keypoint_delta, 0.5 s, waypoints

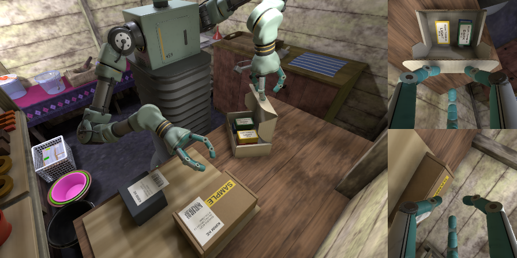R 3 463 339, 74 37 -56, 30 -93 -23, 47, tips 0 -31 146, 27 16 146, -27 15 146. L 240 374 585, 22 98 1, -53 11 84, 55, tips 0 35 147, 30 -18 146, -31 -18 146. Base. Camera 1435, -4 68 73, 100 6 0

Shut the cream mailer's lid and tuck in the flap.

R499502496433496440413505428t500501501i499500500m500500501 L478541499460499502467511494t500501500i501500500m499500500
